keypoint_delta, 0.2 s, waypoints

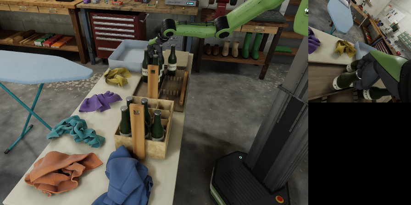R 13 540 1133, 11 99 10, -70 1 72, 41, tips 15 19 124, 24 75 125, 6 75 125, -10 40 66. Base. Camera 773, 0 61 79, 100 -1 0

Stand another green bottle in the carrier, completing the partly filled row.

R501513499497500505501500496t500500500r500501499
